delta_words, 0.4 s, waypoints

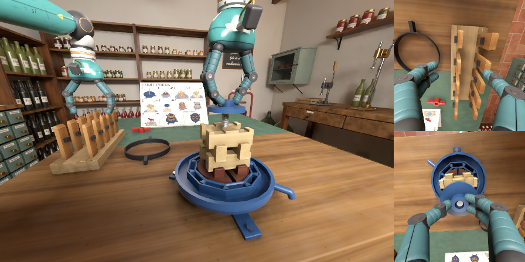R 63 23 311, -2 100 0, -98 -2 -22, 23, tips 0 -22 145, 12 17 146, -12 19 146. L -343 72 475, -4 100 -2, -97 -4 -23, 85, tips 0 54 146, 12 -49 147, -12 -48 147. Base. Head 24 17. Camera 242, 0 30 96, 100 0 0

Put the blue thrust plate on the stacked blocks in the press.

R right 1 down 32 tipaway 0 close 15t500519493i500486494m500482493 L down 1 close 28t500488500i500518500m500518500 B500500500 E499500
